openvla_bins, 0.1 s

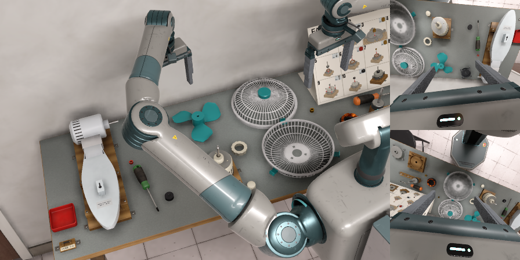R 389 -165 1535, 8 65 76, -87 41 -26, 123. L -78 -134 1655, 8 65 76, -87 42 -26, 128. Base. Camera 1502, -8 -64 -76

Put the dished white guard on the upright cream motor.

119 141 136 128 124 124 165 128 128 128 128 128 128 255 128 128 128
